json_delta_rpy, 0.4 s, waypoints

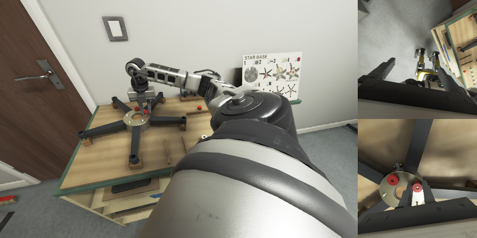R 459 -399 82, 0 0 -100, -79 -61 0, 25. L 296 234 485, 0 0 -100, 0 -100 0, 110. Base. Head -60 42. Camera 82 -73 450, 37 -64 -67, -87 -50 0

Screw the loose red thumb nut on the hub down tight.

{"right": {"position": {"x": -0.9, "y": 1.7, "z": 1.0}, "rotation": {"roll": 0.2, "pitch": 0.2, "yaw": -23.6}, "grip": 0.00}, "left": {"position": {"x": -0.7, "y": 0.4, "z": 0.0}}, "head": {"pan": 0.1, "tilt": 0.0}}
